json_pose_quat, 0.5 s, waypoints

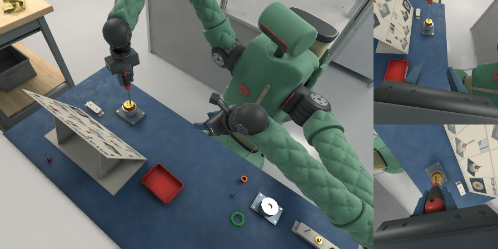R 628 -318 234, 0 0 -100, 100 -10 0, 33. L 548 31 270, 0 -67 -75, -100 0 0, 58. Base. Camera 936 283 900, -43 -36 -82, -73 68 8
{"right": {"position": [0.628, -0.318, 0.234], "rotation": [0.001, -0.740, -0.672, 0.000], "gripper": 0.033}, "left": {"position": [0.548, 0.031, 0.270], "rotation": [0.252, 0.662, -0.660, 0.252], "gripper": 0.058}, "base": [0.000, 0.000, 0.000]}

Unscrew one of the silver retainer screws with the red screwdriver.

{"right": {"position": [0.628, -0.317, 0.228], "rotation": [0.001, -0.734, -0.679, 0.002], "gripper": 0.000}, "left": {"rotation": [0.250, 0.664, -0.658, 0.253]}}
